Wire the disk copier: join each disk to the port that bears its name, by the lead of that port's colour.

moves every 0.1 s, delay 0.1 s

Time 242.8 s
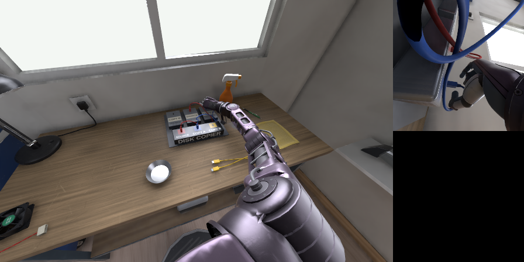C547 R507616418480541589405469493024t513514591i513566591m505537561r492534552l482533549e551593318 E461546

R506492486i500499501
R508487479t500498499i500498501r500500502
R508480477t500500498
R506474479t500503499i500499500r500499501l500500501
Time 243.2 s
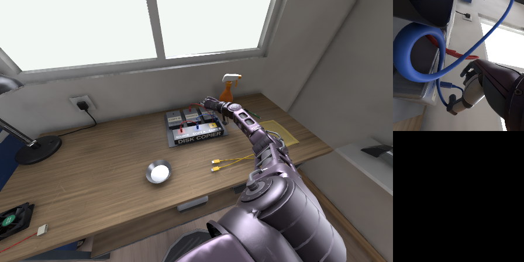C547 R510613412480541589405469493031t514508591i513566592m505537562r492534555l482533549e562591312 E461546

R504473483t499504500
R502477488
R501486493t499502500
hold
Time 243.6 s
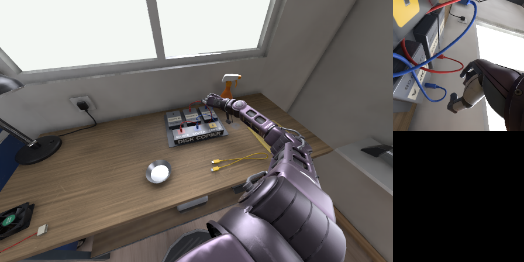C547 R511603407480541589405469493027t513512591i513566592m505537562r492534555l482533550e570585310 E461546

hold
hold
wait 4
R499500500
hold
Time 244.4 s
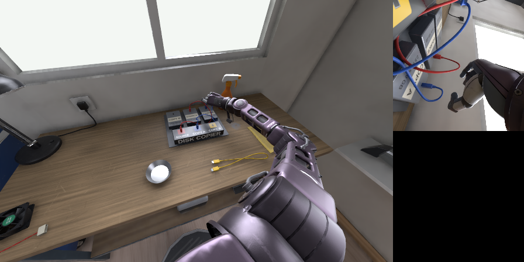C547 R512603406480541589405469493026t513513591i513566592m505537562r492534555l482533550e570585310 E461546

hold
hold
R499489499e504490502
R499478499e507481504
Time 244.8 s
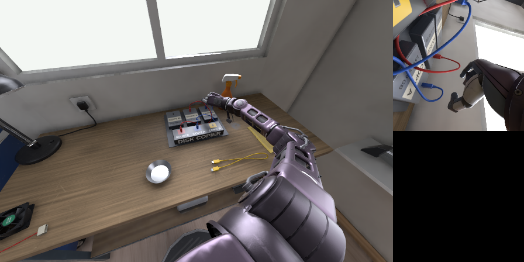C547 R511602406480541589405469493026t513513591i513566592m505537562r492534555l482533550e571584310 E461546

R500469499e509475504
R500468499e508475504
R499472499e506478503
R499479499e504484502
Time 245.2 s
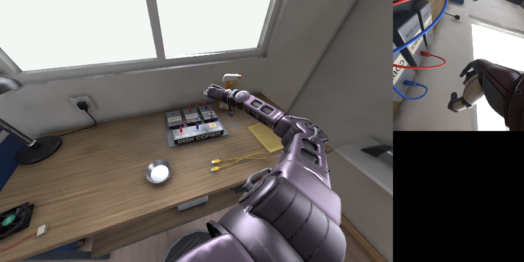C547 R511590406480541589405469493026t513513591i513566592m505537562r492534555l482533550e574573312 E461546

R499488499e501492502
Re500498501
hold
hold
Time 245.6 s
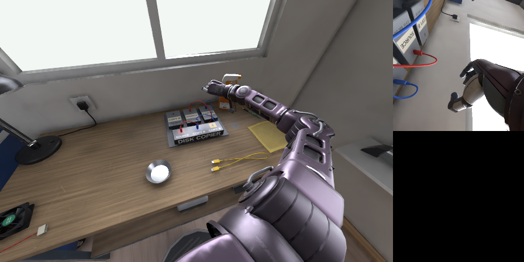C547 R511587406480541589405469493026t513513591i513566592m505537562r492534555l482533550e575571312 E461546

hold
B501503500
B505512500
B509524500
B514536500
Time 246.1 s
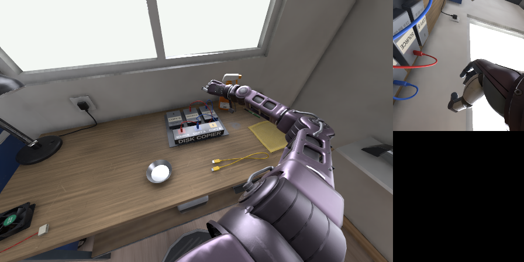C547 R511588406480541589405468493026t513513591i513566592m505537562r492534555l482533550e571571311 E461546

B518545500
B521553500
B522556500
B522557500
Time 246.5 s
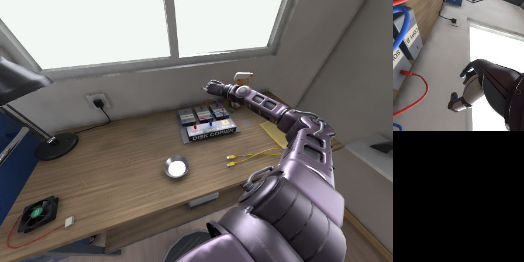C547 R511587406480541589405469493026t513513591i513566592m505537562r492534555l482533550e571571311 E461546

B521555499
B520550499
B517542500
B512532500
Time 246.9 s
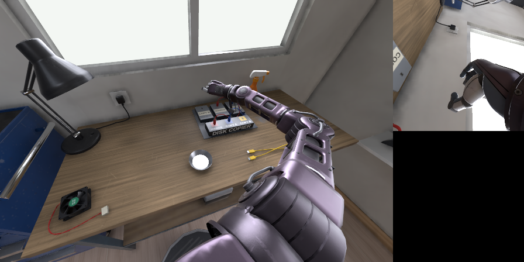C547 R512587406480541589405469493026t513513591i513566592m505537562r492534555l482533550e573571312 E461546

B507520500
B503508500
hold
hold
